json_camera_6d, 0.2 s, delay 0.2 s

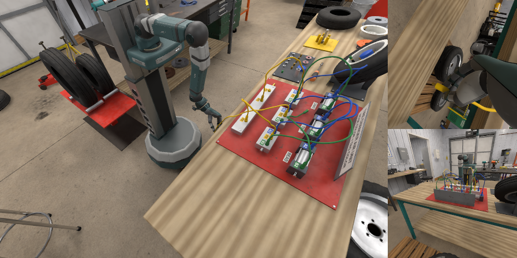R 135 1 1065, 10 100 -1, 96 -9 26, 4, tips 15 34 125, 24 56 126, 7 51 126. Base. Camera 1570, -8 -62 -78
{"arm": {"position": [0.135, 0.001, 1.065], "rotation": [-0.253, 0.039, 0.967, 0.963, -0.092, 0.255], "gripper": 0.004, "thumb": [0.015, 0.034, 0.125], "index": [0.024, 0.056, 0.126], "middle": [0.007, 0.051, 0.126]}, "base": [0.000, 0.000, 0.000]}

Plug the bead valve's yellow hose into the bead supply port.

{"arm": {"position": [0.132, -0.022, 1.037], "rotation": [-0.252, 0.039, 0.967, 0.963, -0.089, 0.255], "gripper": 0.000, "thumb": [0.017, 0.050, 0.120], "index": [0.023, 0.049, 0.123], "middle": [0.005, 0.042, 0.122]}, "base": [0.000, 0.000, 0.000]}
